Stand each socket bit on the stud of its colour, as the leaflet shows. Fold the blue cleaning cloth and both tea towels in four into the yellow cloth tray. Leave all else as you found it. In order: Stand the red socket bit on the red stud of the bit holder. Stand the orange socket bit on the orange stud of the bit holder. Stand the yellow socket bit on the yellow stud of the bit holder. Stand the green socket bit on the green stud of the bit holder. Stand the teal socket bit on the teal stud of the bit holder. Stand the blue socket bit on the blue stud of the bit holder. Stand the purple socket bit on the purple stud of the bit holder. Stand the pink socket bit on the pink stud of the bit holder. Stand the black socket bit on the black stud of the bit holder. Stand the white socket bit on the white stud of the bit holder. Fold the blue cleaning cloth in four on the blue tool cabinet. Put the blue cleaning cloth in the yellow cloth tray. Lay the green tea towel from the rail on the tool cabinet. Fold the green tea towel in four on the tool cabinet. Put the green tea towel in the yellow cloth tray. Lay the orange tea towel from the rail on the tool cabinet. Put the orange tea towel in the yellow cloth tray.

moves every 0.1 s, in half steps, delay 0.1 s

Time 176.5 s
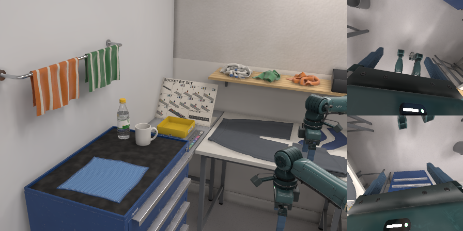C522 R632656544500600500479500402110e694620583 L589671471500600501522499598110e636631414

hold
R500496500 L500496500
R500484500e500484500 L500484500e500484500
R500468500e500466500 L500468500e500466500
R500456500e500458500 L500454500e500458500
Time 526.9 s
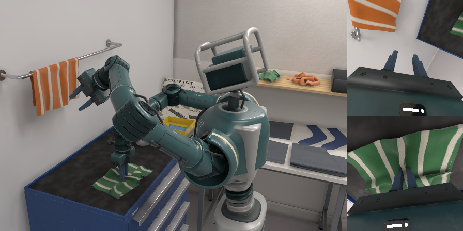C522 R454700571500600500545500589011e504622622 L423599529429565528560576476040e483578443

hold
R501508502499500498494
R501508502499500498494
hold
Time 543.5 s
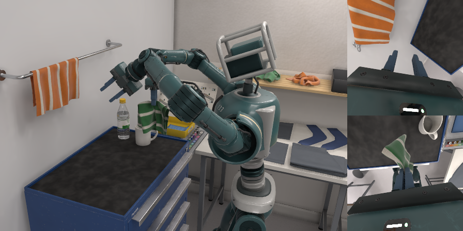C522 R484632618500600500524500597003e531592673 L445600553426565519563576484040e515578474

B495462516
B495463515
B495463515
R500500500 B495464514
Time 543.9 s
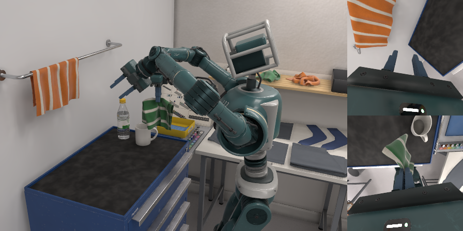C522 R488632629500600500519500598003e532592686 L453600563425565515564576487040e526578487

B495466514
B496468513
B496470513
B496472512
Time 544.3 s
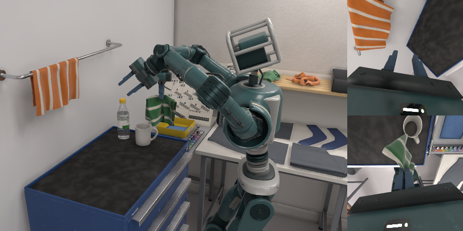C522 R491632639500600500515500599003e533592698 L459600571425565512564576490040e535578499

B496475510
B497477509
B497480508
B498483507
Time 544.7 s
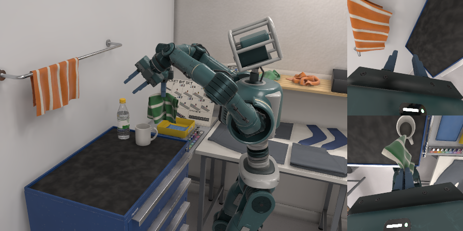C522 R493632647500600500512500599003e533592707 L463600577424565509564576492040e542578508

B498486506
B498490505
B499493503
B500496501
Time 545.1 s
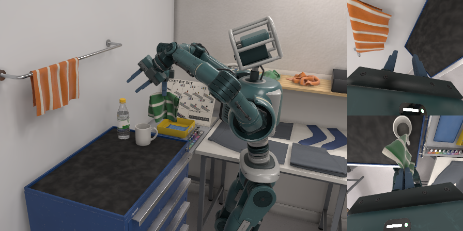C522 R494632650500600500510500599003e533592712 L465600581424565508565576493040e545578514

hold
hold
hold
hold
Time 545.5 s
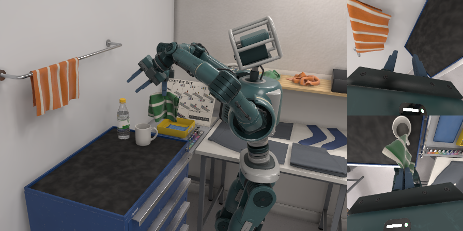C522 R494632651500600500510500599003e533592713 L465600581424565508565576493040e546578514

hold
hold
hold
hold
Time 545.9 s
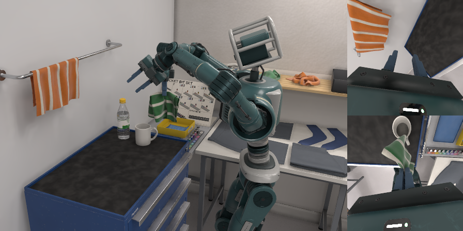C522 R494632651500600500510500599003e533592713 L465600581424565508565576493040e546578514

hold
hold
hold
hold
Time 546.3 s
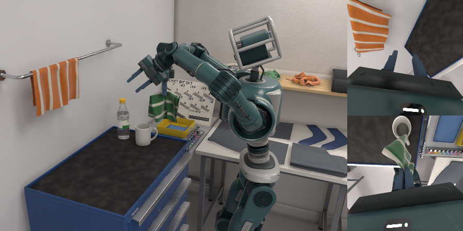C522 R494632651500600500510500599003e533592713 L465600581424565508565576493040e546578514

hold
hold
hold
hold
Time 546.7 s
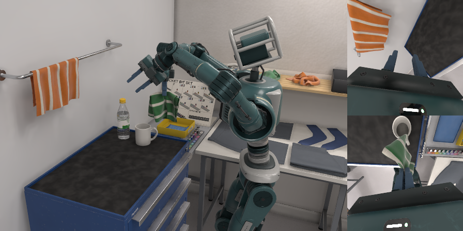C522 R494632651500600500510500599003e533592713 L465600581424565508565576493040e546578514

R503502514
R508504532500502500500
R512506552500506500500
R514508565500506500500
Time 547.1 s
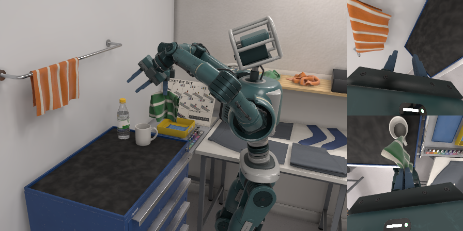C522 R495633656500600500512500599003e534593716 L465600581424565508565576493040e546578514

R516508568500506500500
R516508568502506499500
R516508568502506499500
R516508568500506500500
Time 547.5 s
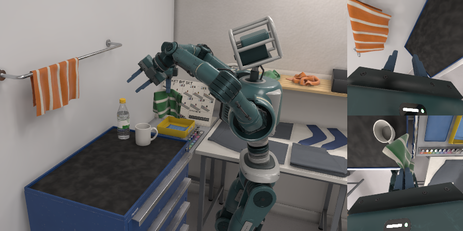C522 R499635671500600500516500599003e542596728 L465600581424565508565576493040e546578514

R515508569500506500500
R515508569502506499500
R514512568502506499500
R513514566500506500500e546514534
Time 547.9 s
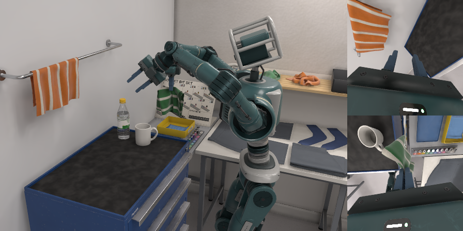C522 R502637686500600500521500598003e551601738 L465600581424565508565576493040e546578514

R511518567500506500500e544516531
R508520566500506500500
R506524567502506499500
R504526566502506499500
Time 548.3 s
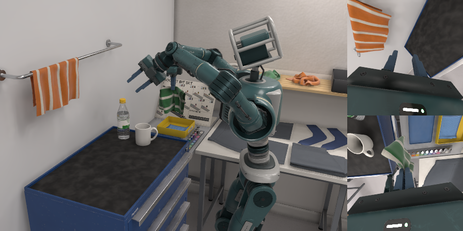C522 R504641701500600500526500597003e560606745 L465600581424565508565576493040e546578514

R504528566500506500500
R504526566500506500500
R504526566500506500500
R506526565501506502500
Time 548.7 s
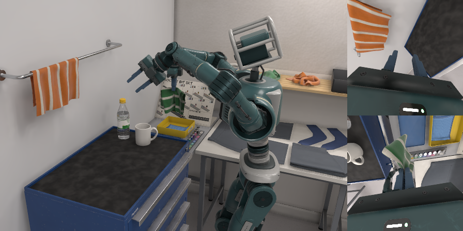C522 R505647716500600500530500595003e568611750 L465600581424565508565576493040e546578514

R506526565501506502500
R504526566500506500500
R504526566502506499500
R504528566502506499500
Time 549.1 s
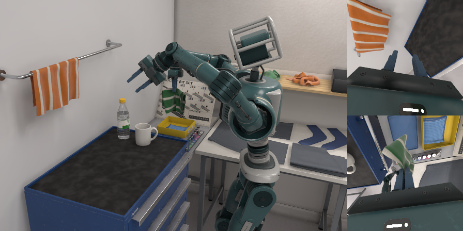C522 R506653731500600500535500594003e575616752 L465600581424565508565576493040e546578514

R505530563500506500500
R504530562500506500500
R504536559500506500500
R503540555501506502500
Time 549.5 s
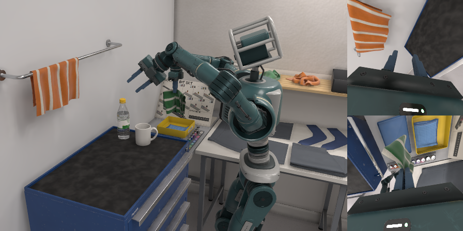C522 R507660745501600500539500592003e580620754 L465600581424565508565576493040e546578514

R502546551501506502500
R501550549
R502552546500504500500
R502554546500506500500
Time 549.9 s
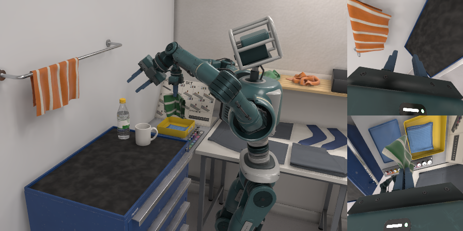C522 R508671756500600500542500591003e582622754 L465600581424565508565576493040e546578514

R501554547501506502500
R501554547501504502500
R502554546500504500500e495500498
R501550545500504500500
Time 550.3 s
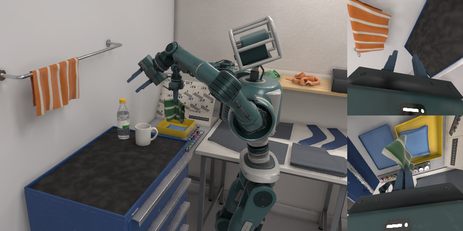C522 R509683767500600500545500589003e583624755 L465600581424565508565576493040e546578514

R501540536503504501500
R502530524
R500514513500502500500
R500504504
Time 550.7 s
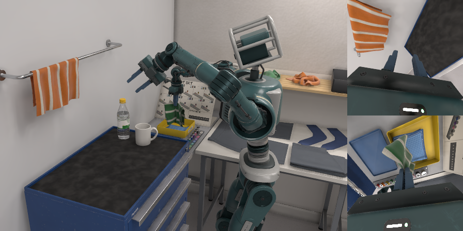C522 R509691774500600500547500588003e581625754 L465600581424565508565576493040e546578514

hold
hold
hold
hold
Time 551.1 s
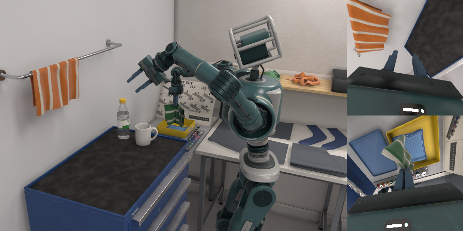C522 R509691774500600500547500588003e580625754 L465600581424565508565576493040e546578514

hold
hold
hold
hold
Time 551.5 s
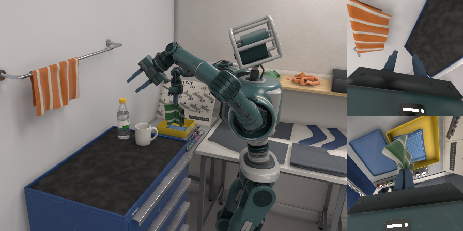C522 R509691774500600500548500588003e580625754 L465600581424565508565576493040e546578514

hold
hold
hold
hold
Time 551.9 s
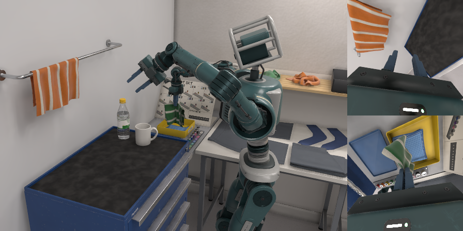C522 R509691774500600500548500588003e580625754 L465600581424565508565576493040e546578514

hold
R497506499
R496512497500498500500
R496520497
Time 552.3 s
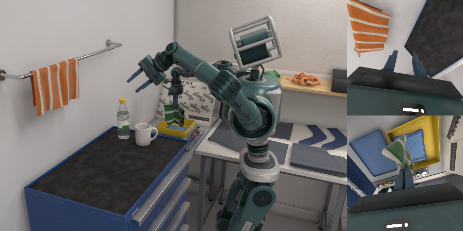C522 R509692774500600500547500588003e580625754 L465600581424565508565576493040e546578514

R495526498500496500500
R493528499
R495530498500496500500
R494528497501496502500
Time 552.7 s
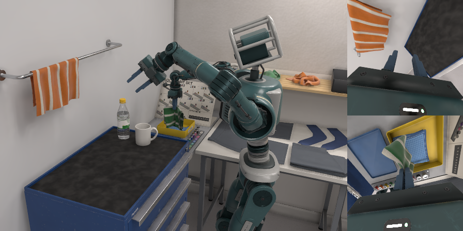C522 R507698773500600500545500589003e578626754 L465600581424565508565576493040e546578514

R496528500
R499528503
R500528504
R502524508500498500500
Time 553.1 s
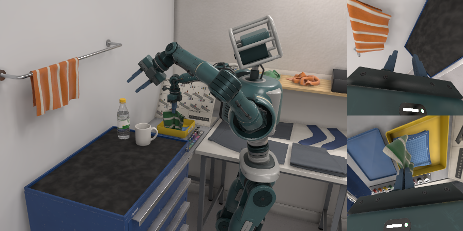C522 R507704774500600500544500590003e576627753 L465600581424565508565576493040e546578514

R504522512
R507518517
R507516521
R508516523
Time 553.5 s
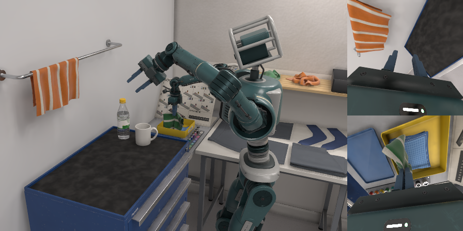C522 R508709777500600500543500590003e575629753 L465600581424565508565576493040e546578514

R508516523
R508516523500498500500
R508516523
R508516523
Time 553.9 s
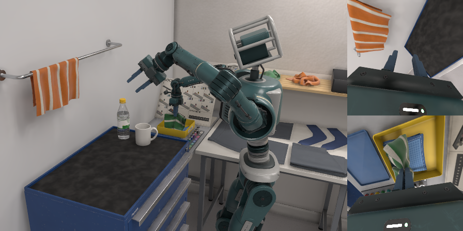C522 R510712782500600500542500591003e574630753 L465600581424565508565576493040e546578514

R507516521
R508512519
R505508513e493498499
R501504506
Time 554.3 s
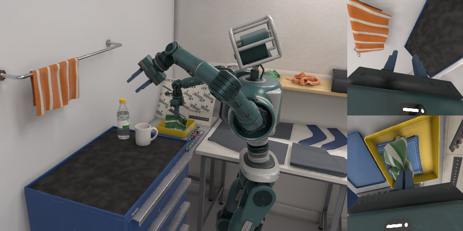C522 R511715786500600500542500591003e572632752 L465600581424565508565576493040e546578514

hold
hold
hold
R503504505
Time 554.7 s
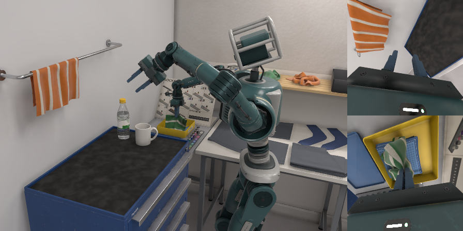C522 R511716787500600500542500591003e571631752 L465599581424565508565576493040e546579515

R505506513
R508510519
R510512522
R511514524
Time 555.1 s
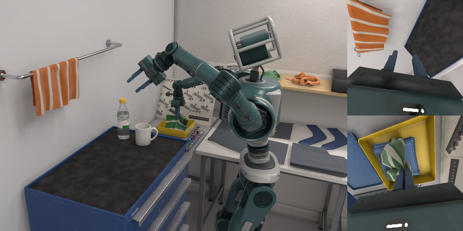C522 R513717790500600500542500591003e570632752 L465600581424565508565576493040e546579515

R509516525500498500500
R508518523
R508520523
R509520520
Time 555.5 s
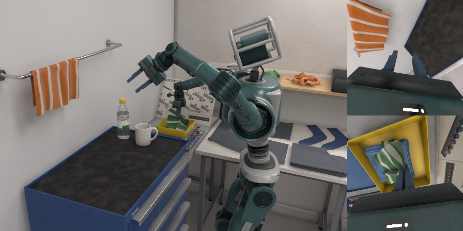C522 R515721795500600500541500591003e567635750 L465600581424565508565576493040e546579515

R508520519
R506518515
R504514512
hold
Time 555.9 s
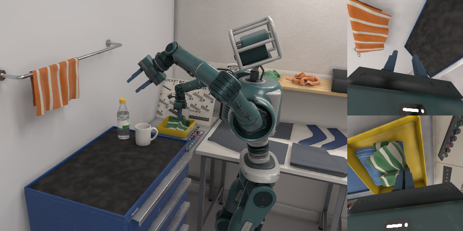C522 R516725799500600500541500591003e564640748 L465600581424565508565576493040e546579515

R501500502
hold
hold
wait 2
R502504504501500502500
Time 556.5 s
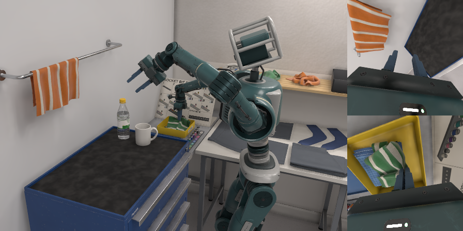C522 R516725799500600500541500591003e563641748 L465600581424565508565576493040e546579515

R504506507500498504500
R506510511502500508500
R505512513503500510500
R506514515503500510500
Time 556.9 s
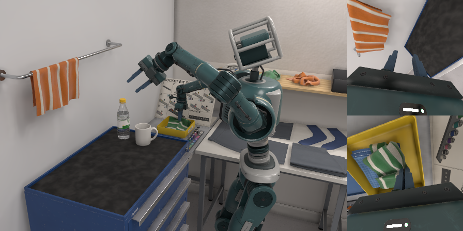C522 R517727801496600501540501591003e564642748 L465600581424565508565576493040e546579515

R507516512504500507500
R506516511504500507500
R506518511503500505500
R505514509502500504500
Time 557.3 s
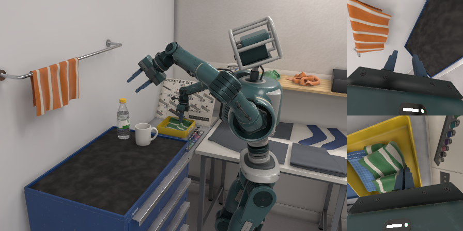C522 R519731803490599504540501592003e567643749 L465600581424565508565576493040e546579515

R502510504
R501506502
hold
hold
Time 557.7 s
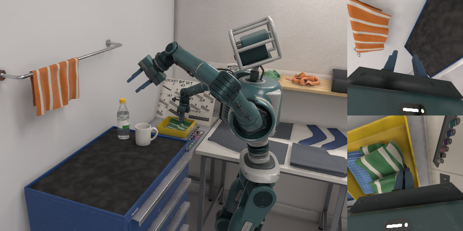C522 R519733804489599504540501592003e566646748 L465600581424565508565576493040e546579515

hold
R500496500501502502517
R500492500501502502518
R501488502
R502486504
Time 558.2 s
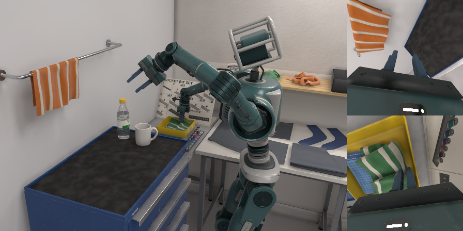C522 R519732804488599505541501591014e567644749 L465600581424565508565576493040e546579515

R502482504
R502482504
R502484504
R501482502
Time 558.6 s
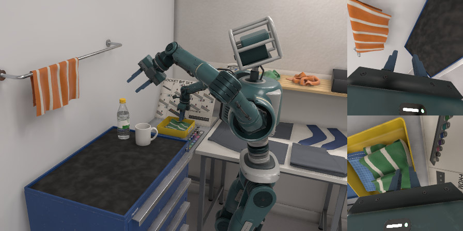C522 R520728805488599505541501591021e569642750 L465600581424565508565576493040e546579515

R500482500499500498503
R502482499
R502482499499498498500
R501484502
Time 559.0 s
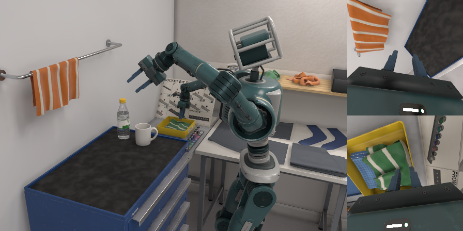C522 R520724805489599504541501591024e570639751 L465600581424565508565576493040e546579515

R500486500
R500490500
hold
hold
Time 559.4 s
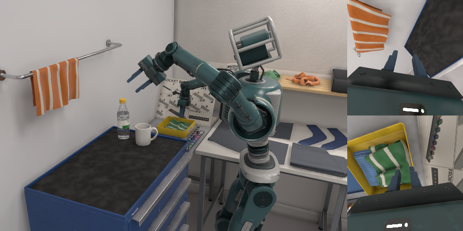C522 R520721805490599504540501592024e572637752 L465600581424565508565576493040e546579515

hold
R500500496499508498500
R498498492498516496504
R496498488498522496500
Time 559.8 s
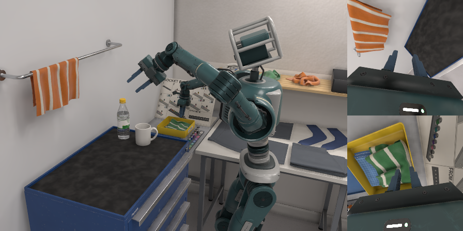C522 R520721805491599504544501590024e572637752 L465600581424565508565576493040e546579515

R496500484498530496505
R495498482496534497500
R495498482495532496500
R496498484497532495500
